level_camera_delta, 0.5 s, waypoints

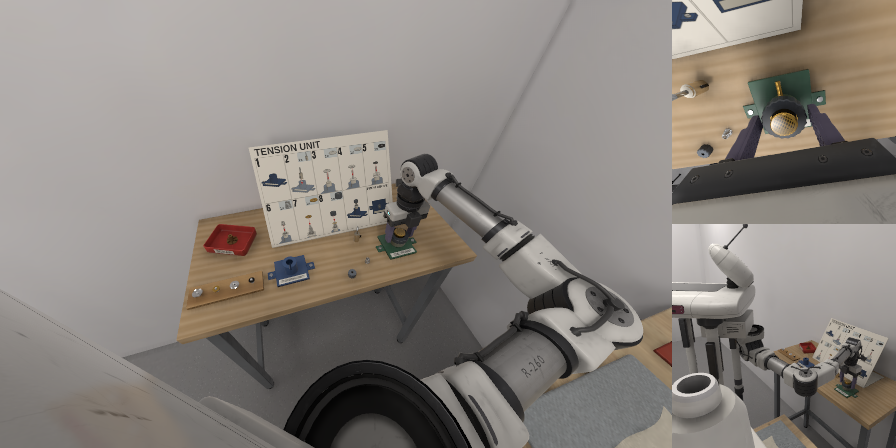R 192 506 456, 0 100 0, 95 0 32, 64. Base. Head 21 45. Camera 556, 0 71 70, 100 0 0

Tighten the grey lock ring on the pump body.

R501500500500524500483 B500500500
